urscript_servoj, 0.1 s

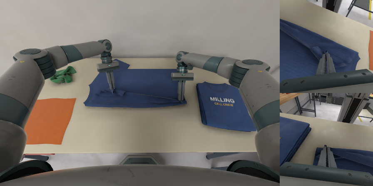R joints 72 29 -98 61 109 -106 33, 532 -266 848, -72 0 -69, 0 100 0, 4. L joints 77 25 -97 63 106 -94 70, 607 186 870, -49 -8 -87, -49 85 20, 5. Torso joints 777. Base. Head 0 55. Camera 130 0 1491, 57 0 -82, 0 -100 0
servoj([1.2492, 0.5013, -1.7113, 1.0670, 1.8981, -1.8488, 0.5804]) # right
rq_move(248) # right
servoj([1.3374, 0.4306, -1.6866, 1.1014, 1.8586, -1.6368, 1.2210]) # left
rq_move(244) # left
set_torso([0.777])
set_base([0.000, 0.000, 0.0000])
set_head([0.0006, 0.9593])

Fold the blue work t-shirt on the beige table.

servoj([1.2313, 0.4744, -1.7329, 1.0129, 1.9033, -1.8533, 0.5415]) # right
rq_move(255) # right
servoj([1.3060, 0.4082, -1.6921, 1.0521, 1.8422, -1.6153, 1.1909]) # left
rq_move(241) # left
